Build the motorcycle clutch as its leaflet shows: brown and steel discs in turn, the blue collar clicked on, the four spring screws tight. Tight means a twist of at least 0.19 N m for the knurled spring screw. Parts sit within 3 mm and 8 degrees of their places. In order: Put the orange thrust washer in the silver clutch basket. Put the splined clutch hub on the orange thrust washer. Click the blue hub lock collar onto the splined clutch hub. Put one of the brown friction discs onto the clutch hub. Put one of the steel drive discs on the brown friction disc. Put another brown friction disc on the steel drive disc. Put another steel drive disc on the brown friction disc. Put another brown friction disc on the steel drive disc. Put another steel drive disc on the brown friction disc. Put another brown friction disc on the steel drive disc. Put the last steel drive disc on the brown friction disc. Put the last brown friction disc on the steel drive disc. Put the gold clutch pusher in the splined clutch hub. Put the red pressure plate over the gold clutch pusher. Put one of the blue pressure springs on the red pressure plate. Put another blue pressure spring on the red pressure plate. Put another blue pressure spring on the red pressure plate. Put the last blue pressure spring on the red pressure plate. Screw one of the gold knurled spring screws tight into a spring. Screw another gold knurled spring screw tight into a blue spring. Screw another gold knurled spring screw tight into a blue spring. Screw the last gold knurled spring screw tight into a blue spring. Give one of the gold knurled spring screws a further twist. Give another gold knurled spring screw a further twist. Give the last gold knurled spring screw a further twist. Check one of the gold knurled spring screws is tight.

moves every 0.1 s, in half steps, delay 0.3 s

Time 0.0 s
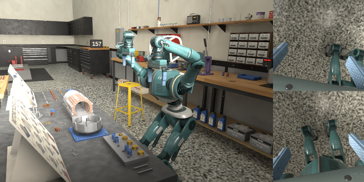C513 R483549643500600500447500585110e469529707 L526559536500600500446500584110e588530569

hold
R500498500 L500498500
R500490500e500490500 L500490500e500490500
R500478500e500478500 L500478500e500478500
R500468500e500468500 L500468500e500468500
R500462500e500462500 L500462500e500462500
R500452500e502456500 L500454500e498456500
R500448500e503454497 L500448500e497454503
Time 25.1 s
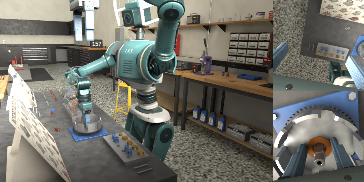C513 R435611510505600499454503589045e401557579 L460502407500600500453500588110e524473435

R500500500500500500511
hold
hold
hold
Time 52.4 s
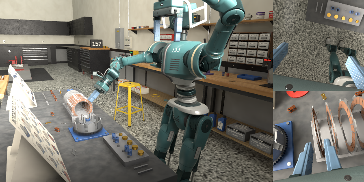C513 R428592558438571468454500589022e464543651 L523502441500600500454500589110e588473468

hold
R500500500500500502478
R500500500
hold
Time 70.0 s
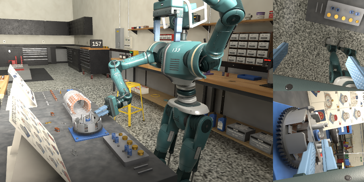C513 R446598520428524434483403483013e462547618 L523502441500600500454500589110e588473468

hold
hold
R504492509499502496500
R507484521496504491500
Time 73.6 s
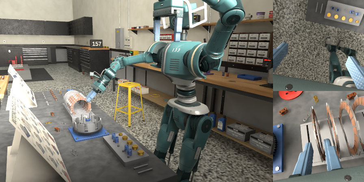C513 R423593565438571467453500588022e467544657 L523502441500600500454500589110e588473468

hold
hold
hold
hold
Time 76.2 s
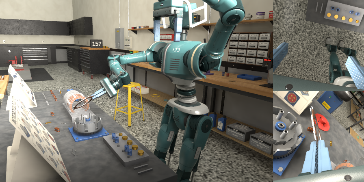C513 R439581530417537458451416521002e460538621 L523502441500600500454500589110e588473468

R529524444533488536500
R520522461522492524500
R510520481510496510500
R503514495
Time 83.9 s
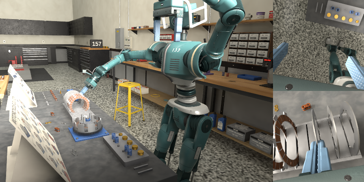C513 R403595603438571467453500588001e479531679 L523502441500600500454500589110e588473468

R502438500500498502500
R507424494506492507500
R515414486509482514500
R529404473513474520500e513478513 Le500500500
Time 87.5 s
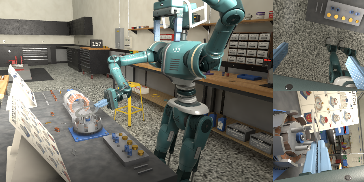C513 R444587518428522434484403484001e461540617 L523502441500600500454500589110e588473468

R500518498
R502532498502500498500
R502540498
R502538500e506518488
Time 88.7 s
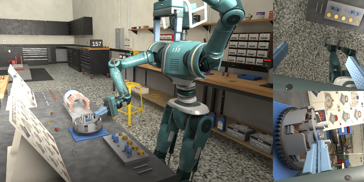C513 R444599518429524434483403483001e462546615 L523502441500600500454500589110e588473468

R500500500500500500514
R500500500500500500512
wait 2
R502498502
R508496508
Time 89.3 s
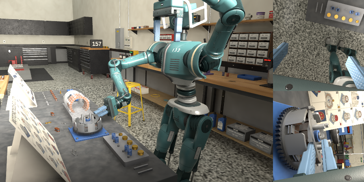C513 R444599518429524434483403483013e462546615 L523502441500600500454500589110e588473468

R516494517
R521492520
R521494520
R513496511
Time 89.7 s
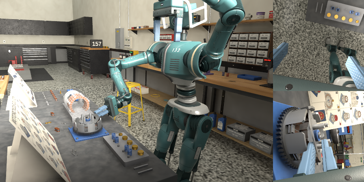C513 R446598520429524434483403483013e462546616 L523502441500600500454500589110e588473468

hold
R500500500
hold
hold
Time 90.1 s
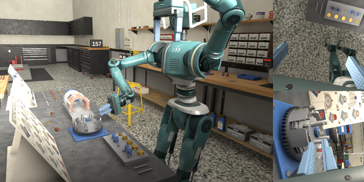C513 R449597522429524434483403483013e462546618 L523502441500600500454500589110e588473468

hold
hold
R502502500
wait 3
R504492509498502498500
R505486523496504493500
R494482546487512476500e492484547
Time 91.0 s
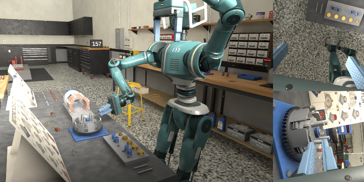C513 R449597522429524434483403483013e462546618 L523502441500600500454500589110e588473468

R481480564477518460509
R474482567473524453500
R476486565473526451500
R477488561473528453500e505490570
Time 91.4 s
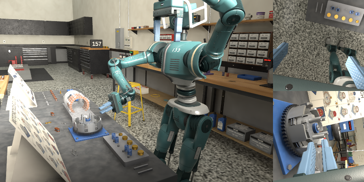C513 R448594529428528437470405491013e461544628 L523502441500600500454500589110e588473468

R476488557473528455500e508486562
R475488555473532455500e509488559
R475488555472534457500e511488557
R476488557472536459500
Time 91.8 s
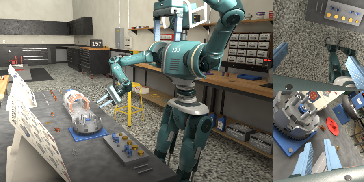C513 R443591543429542444440422518022e462542643 L523502441500600500454500589110e588473468

R473488555474536459500
R471490556475538461500
R472488558475540462500
R470488560475542462500
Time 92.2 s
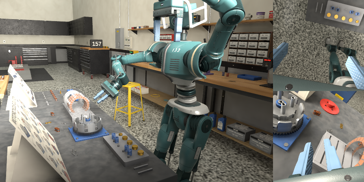C513 R437588556431555453428454552022e465539654 L523502441500600500454500589110e588473468

R466490561476542464500
R462496560478540468500
R458500552482536473500e514488526
R465510526490522484500e504492509
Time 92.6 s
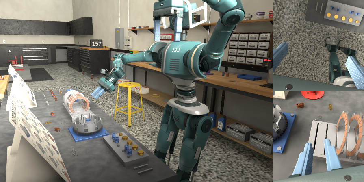C513 R431586569435566462440485579022e469537664 L523502441500600500454500589110e588473468

R476516503497508495500e497502495
R490514494e494502491
Re497498497
hold
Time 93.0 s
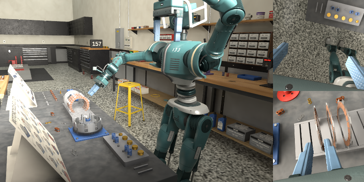C513 R424587576438571467453500588022e470536667 L523502441500600500454500589110e588473468

hold
R495506497
R488510494
R484518491
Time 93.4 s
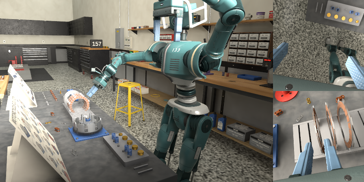C513 R424588575438571468454500589022e470536666 L523502441500600500454500589110e588473468

R481520490
R484518491
R487514495
hold
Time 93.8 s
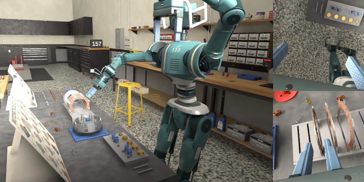C513 R421591574438571468454500589022e469537664 L523502441500600500454500589110e588473468

R498502498
hold
R500500500500500500478
hold
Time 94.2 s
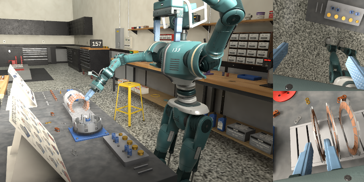C513 R419593573438571468454499589022e468538663 L523502441500600500454500589110e588473468

hold
hold
hold
hold
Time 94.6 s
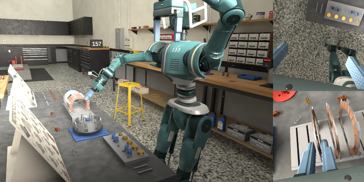C513 R419593573438571468453499589004e468538663 L523502441500600500454500589110e588473468

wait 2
R500486500
R500472500
R500452500
R503444495503496503500
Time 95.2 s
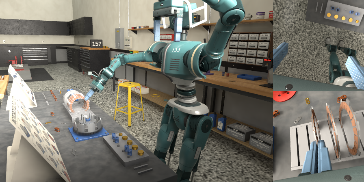C513 R419593573438571468454499589002e468538663 L523502441500600500454500589110e588473468

R514446470509486514500
R525460447518474527500
R534474431524468534500
R533488429528468535500e475496442
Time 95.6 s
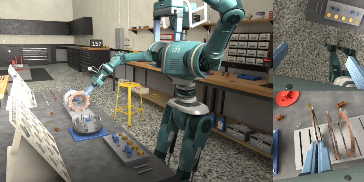C513 R420582571436570467450495586002e468535662 L523502441500600500454500589110e588473468

R534496431529468537500e477496433
R532498433529468539500
R531502436529470539500
R529506438531472538500
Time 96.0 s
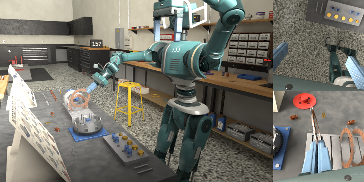C513 R426578558429561464437469571002e463534650 L523502441500600500454500589110e588473468

R530506440533474538500
R530506440533476538500e493498422
R529508438533478540500e496494417
R531512438533480540500e501498414
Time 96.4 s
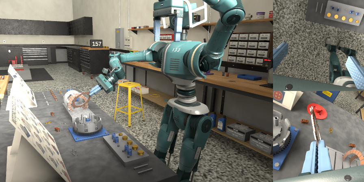C513 R433579543421547460439433542002e460535636 L523502441500600500454500589110e588473468

R531514436533482540500e507502412
R532518433535482539500e514504407
R534520433535484537500e520506407
R533522437530488534500e526510412
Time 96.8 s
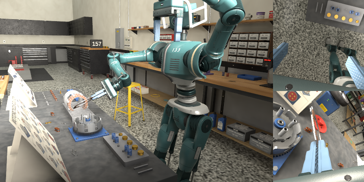C513 R439581531416535458454413518002e460535617 L523502441500600500454500589110e588473468

R525524456520492524500
R512520479510496510500
R503512495
R500506500500500500500
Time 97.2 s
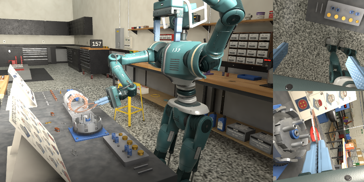C513 R446585517413522455479403492002e465537600 L523502441500600500454500589110e588473468

hold
R500500500
hold
R500508500502500498500
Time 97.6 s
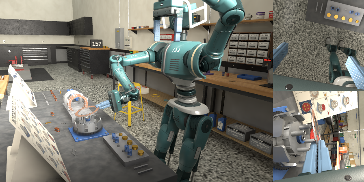C513 R446588516413521455481402490002e465538599 L523502441500600500454500589110e588473468

R500518500
R500530500
R500538500
R500538500
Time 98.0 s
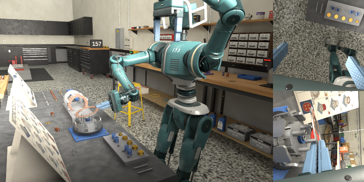C513 R446589516413523455480403489002e465539599 L523502441500600500454500589110e588473468

R500530500
R500520500
R500512500502498500500
hold
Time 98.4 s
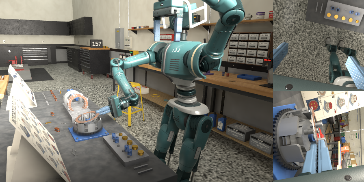C513 R446598516413523455480403489002e467544598 L523502441500600500454500589110e588473468

hold
hold
R500500498500500500514
R500500498500500500511
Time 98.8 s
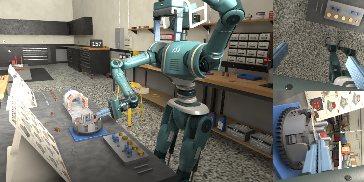C513 R446599516414523455480403488002e467545598 L523502441500600500454500589110e588473468

hold
hold
R502500502
R512498506
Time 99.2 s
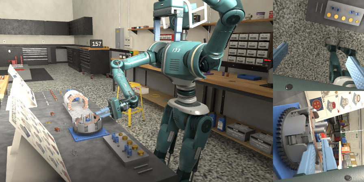C513 R446598516414523455480403488013e467545598 L523502441500600500454500589110e588473468

R521496512e500494498
R528494514
R528494514
R516496509
hold
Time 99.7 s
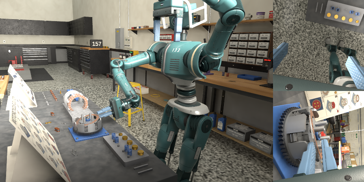C513 R450598517414523455480403488013e467544598 L523502441500600500454500589110e588473468

R500498500
hold
R500498502
R504494507498500498500
R504488520495502497500
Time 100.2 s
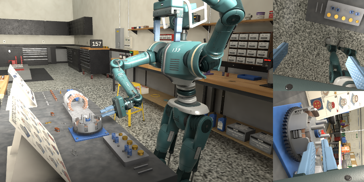C513 R452597518414523455480403488013e467544598 L523502441500600500454500589110e588473468

R488484548489504488500
R468484579481508478509e468478587
R454484598473512469500e468476616
R449486604467514464500e478480632
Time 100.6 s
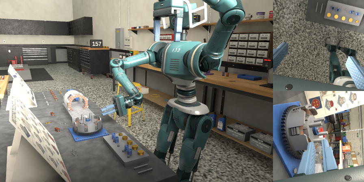C513 R452595523414525455476403492013e465543603 L523502441500600500454500589110e588473468

R448486606465518463500e489478642
R448488608465520461500e503476643
R449488604467522460500e516476638
R449488602467524460500e529478629
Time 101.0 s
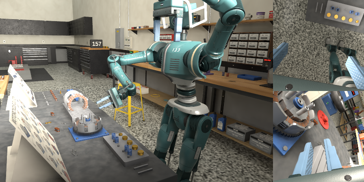C513 R441592545417536457453413517022e460538630 L523502441500600500454500589110e588473468

R450490597467524462500e538480616
R450492597467526462500e545476611
R450492599469528462500
R449492602469530462500
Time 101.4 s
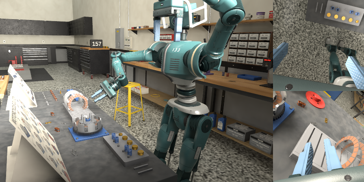C513 R430589570424551461436441549022e465533658 L523502441500600500454500589110e588473468

R445494602471532463500
R443494605472532465500
R443494605475532469500
R443494603477530470500
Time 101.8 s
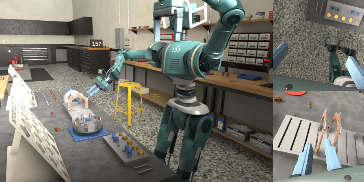C513 R418588591431563464438473574022e477529677 L523502441500600500454500589110e588473468

R449498585482524475500
R457504565488518482500
R470512531
R480516504
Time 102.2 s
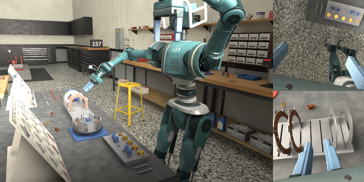C513 R408587610436570467450495586022e486527686 L523502441500600500454500589110e588473468

R490514494e486496491
R495506497500502500500
hold
R502500502
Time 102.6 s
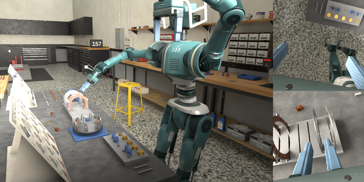C513 R404589613438571468453499588022e485527685 L523502441500600500454500589110e588473468

R500500500
R495504497
R490512494
R486518491
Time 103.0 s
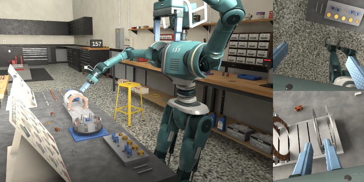C513 R403589613437571468454499589022e485527685 L523502441500600500454500589110e588473468

R481522490
R483520489
R488514494
R493506497
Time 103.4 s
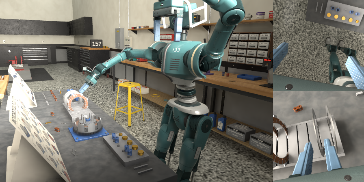C513 R400593611437571468454499589022e482528682 L523502441500600500454500589110e588473468

hold
hold
R500500500500500500478
hold
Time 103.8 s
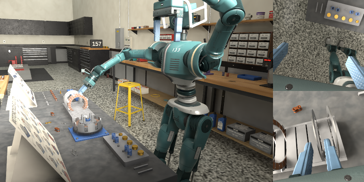C513 R399595611437571468454499589022e480528681 L523502441500600500454500589110e588473468

hold
hold
hold
hold
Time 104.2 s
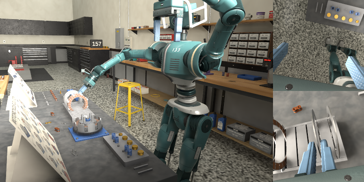C513 R399595611437571468454499589002e480528681 L523502441500600500454500589110e588473468

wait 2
R500486500
R500470500
R500452500
R503440497500498502500
